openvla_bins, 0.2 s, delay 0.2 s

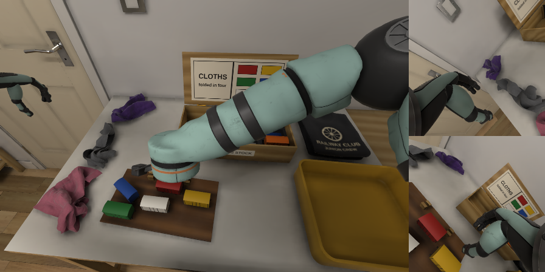R -41 80 496, 5 69 72, 10 -72 69, 43, tips 13 11 105, 17 67 105, 3 67 106. L -460 -86 527, 1 69 73, -16 72 -68, 50, tips 13 -8 105, 18 -70 106, 4 -70 105. Base. Head 5 38. Camera 563, -1 -68 -73

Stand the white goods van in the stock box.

103 140 120 127 128 131 137 128 128 128 128 128 128 128 128 128 128 128 128 128 128 128 158 128 128 128 128 128 128 128 128 128 128 128 128 128 128
